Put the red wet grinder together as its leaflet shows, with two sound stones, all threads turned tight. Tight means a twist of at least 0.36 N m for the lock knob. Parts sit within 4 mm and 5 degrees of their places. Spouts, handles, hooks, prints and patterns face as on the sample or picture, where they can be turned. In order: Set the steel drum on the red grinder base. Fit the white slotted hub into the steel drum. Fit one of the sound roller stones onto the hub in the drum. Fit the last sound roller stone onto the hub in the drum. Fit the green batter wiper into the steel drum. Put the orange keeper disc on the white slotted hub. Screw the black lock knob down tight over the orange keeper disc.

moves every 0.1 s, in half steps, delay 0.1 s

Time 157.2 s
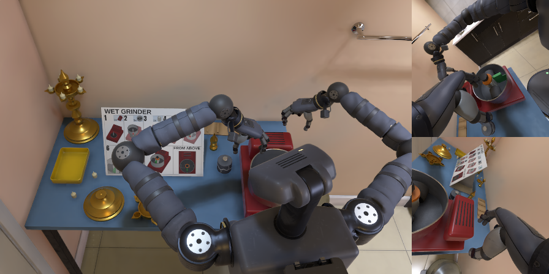C548 R598754497500600500408500540066t515506624i524587626m507588625r490540566l479539559e672717431 L545732445500600500401500487072t515497624i524410625m506410625r490460566l478461560e451708416

hold
hold
hold
hold
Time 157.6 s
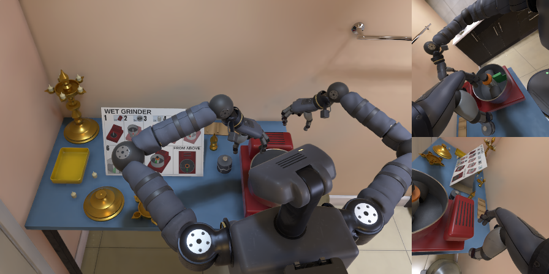C548 R598754497500600500408500540066t515506624i524587626m507588625r490540566l479539559e672717431 L545732445500600500401500487072t515497624i524410625m506410625r490460566l478461560e451708416

done
